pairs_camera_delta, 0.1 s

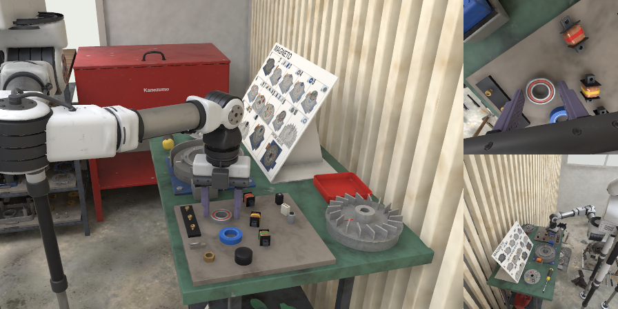R -21 119 915, -2 90 43, 100 5 -6, 53. Base. Camera 519, 2 -90 -43

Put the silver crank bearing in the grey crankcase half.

position x=+0 y=+0 z=+0 grip=-40 | base forward=+0 left=+0 turn_left=+0.0
